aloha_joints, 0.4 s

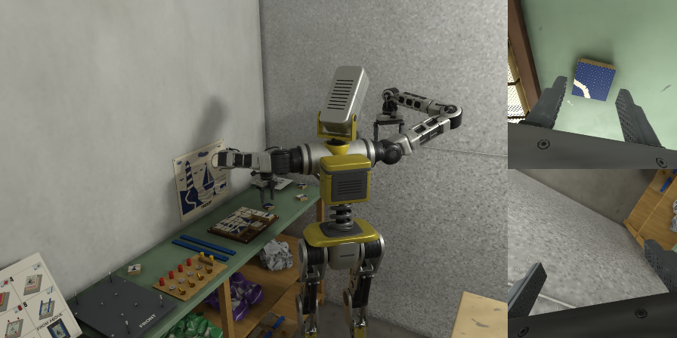R joints -4 112 29 117 -59 101 -144, 313 -344 369, 0 0 -100, 0 100 0, 110. L joints 80 48 -103 97 -99 71 85, 445 234 51, 0 0 -100, 56 -83 0, 56. Torso joints 462. Base. Camera -1419 471 920, 93 -9 -35, -11 -99 -6
[1.402, 0.845, -1.791, 1.691, -1.730, 1.244, 1.481, 0.51, -0.062, 1.954, 0.503, 2.034, -1.027, 1.755, -2.515, 1.00, 0.462, 0.000, 0.000, 0.000]

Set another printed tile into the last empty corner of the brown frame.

[1.373, 0.830, -1.798, 1.667, -1.749, 1.216, 1.481, 0.51, -0.062, 1.954, 0.503, 2.034, -1.027, 1.756, -2.515, 1.00, 0.462, 0.000, 0.000, 0.000]
